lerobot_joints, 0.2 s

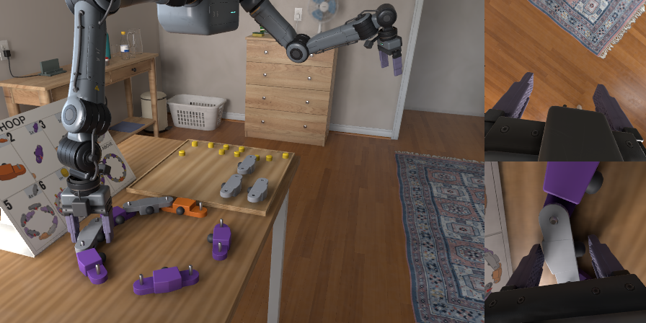R joints 65 90 -136 66 -20 23 147, 124 -755 18, 0 0 -100, 91 42 0, 68. L joints 39 17 -14 83 17 -108 22, 639 354 280, 21 28 -94, 57 -81 -11, 94. Torso joints 521. Base. Camera 762 -1337 561, -37 84 -40, 91 41 2
{"right_j1.pos": 64.7, "right_j2.pos": 90.1, "right_j3.pos": -136.3, "right_j4.pos": 66.5, "right_j5.pos": -19.9, "right_j6.pos": 22.5, "right_j7.pos": 147.3, "right_grip.pos": 72, "left_j1.pos": 39.1, "left_j2.pos": 16.9, "left_j3.pos": -14.4, "left_j4.pos": 82.8, "left_j5.pos": 17.0, "left_j6.pos": -108.3, "left_j7.pos": 21.5, "left_grip.pos": 100, "t1.pos": 520.6, "forward.pos": 0.0, "left.pos": 0.0, "turn_left.pos": 0.0}

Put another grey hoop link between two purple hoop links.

{"right_j1.pos": 67.3, "right_j2.pos": 94.2, "right_j3.pos": -132.1, "right_j4.pos": 69.0, "right_j5.pos": -27.0, "right_j6.pos": 20.8, "right_j7.pos": 141.9, "right_grip.pos": 72, "left_j1.pos": 39.1, "left_j2.pos": 16.9, "left_j3.pos": -14.4, "left_j4.pos": 82.8, "left_j5.pos": 17.0, "left_j6.pos": -108.3, "left_j7.pos": 21.5, "left_grip.pos": 100, "t1.pos": 520.6, "forward.pos": -0.2, "left.pos": 0.1, "turn_left.pos": 0.0}
